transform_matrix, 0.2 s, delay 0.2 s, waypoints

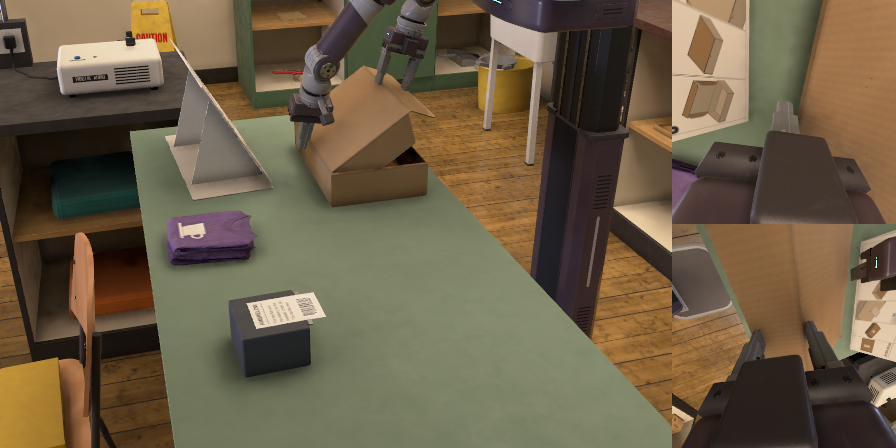R 355 -46 205, 30 1 -95, 95 2 30, 60. L 586 -15 86, 18 -28 -94, -98 -3 -18, 0. Base. Camera 910 1769 815, -20 -86 -47, -97 23 -1
right matrix: -0.026 0.953 0.302 0.355 1.000 0.025 0.007 -0.046 -0.001 0.302 -0.953 0.205; gripper: 0.060
left matrix: -0.025 -0.983 0.180 0.586 -0.958 -0.028 -0.285 -0.015 0.285 -0.179 -0.942 0.086; gripper: 0.000
base: 0.000 0.000 0.000

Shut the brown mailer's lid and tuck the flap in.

right matrix: -0.029 0.954 0.299 0.355 1.000 0.029 0.005 -0.046 -0.004 0.299 -0.954 0.205
left matrix: -0.024 -0.983 0.184 0.584 -0.958 -0.030 -0.286 -0.017 0.287 -0.183 -0.940 0.078
